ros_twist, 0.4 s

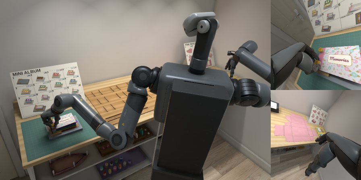R 538 -282 338, 0 0 -100, 100 0 0, 96, tips 17 -13 122, 29 106 123, 6 107 125, -18 107 121. L 11 697 84, -2 0 -100, -6 -100 0, 12, tips 17 -32 123, 25 -61 124, 6 -60 124, -13 -40 60. Base. Camera -699 115 847, 84 15 -52, 21 -97 7

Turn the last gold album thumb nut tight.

right_twist: {linear: {x: 0.000, y: 0.000, z: 0.000}, angular: {x: 0.00, y: 0.00, z: 0.00}}
right_gripper: {position: 0.096}
right_thumb: {thumb_x: 0.000, thumb_y: 0.000, thumb_z: 0.000}
right_index: {index_x: 0.000, index_y: 0.000, index_z: 0.000}
right_middle: {middle_x: 0.000, middle_y: 0.000, middle_z: 0.000}
right_ring: {ring_x: 0.000, ring_y: 0.000, ring_z: 0.000}
left_twist: {linear: {x: -0.001, y: -0.002, z: -0.001}, angular: {x: 0.00, y: 0.01, z: -2.01}}
left_gripper: {position: 0.000}
left_thumb: {thumb_x: 0.000, thumb_y: 0.000, thumb_z: 0.000}
left_index: {index_x: 0.000, index_y: 0.000, index_z: 0.000}
left_middle: {middle_x: 0.000, middle_y: 0.000, middle_z: 0.000}
left_ring: {ring_x: 0.000, ring_y: -0.003, ring_z: -0.002}
cmd_vel: {linear: {x: 0.000, y: 0.000}, angular: {z: 0.000}}
